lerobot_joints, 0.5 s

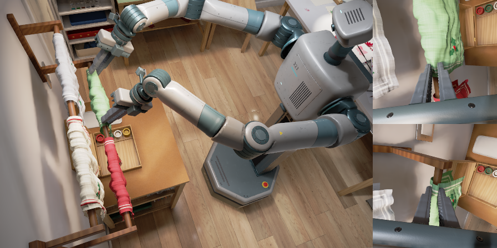R joints 94 33 -72 68 -112 73 -58, 898 -274 578, 64 10 -76, -77 1 -64, 14. L joints 100 0 -82 50 -114 71 -41, 899 -56 577, 64 -11 -76, -77 1 -64, 13. Torso joints 877. Base. Camera 899 432 1448, -26 -40 -88, -93 34 13
{"right_j1.pos": 93.9, "right_j2.pos": 33.3, "right_j3.pos": -72.0, "right_j4.pos": 67.7, "right_j5.pos": -111.9, "right_j6.pos": 73.0, "right_j7.pos": -57.7, "right_grip.pos": 11, "left_j1.pos": 99.6, "left_j2.pos": 0.1, "left_j3.pos": -82.4, "left_j4.pos": 49.6, "left_j5.pos": -114.1, "left_j6.pos": 70.9, "left_j7.pos": -40.6, "left_grip.pos": 10, "t1.pos": 876.5, "forward.pos": 0.0, "left.pos": 0.0, "turn_left.pos": 0.0}

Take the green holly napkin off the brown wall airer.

{"right_j1.pos": 94.4, "right_j2.pos": 33.7, "right_j3.pos": -71.8, "right_j4.pos": 68.8, "right_j5.pos": -111.7, "right_j6.pos": 73.7, "right_j7.pos": -57.2, "right_grip.pos": 7, "left_j1.pos": 100.0, "left_j2.pos": 0.4, "left_j3.pos": -82.3, "left_j4.pos": 50.6, "left_j5.pos": -113.9, "left_j6.pos": 71.7, "left_j7.pos": -40.1, "left_grip.pos": 2, "t1.pos": 876.4, "forward.pos": 0.0, "left.pos": 0.0, "turn_left.pos": 0.0}
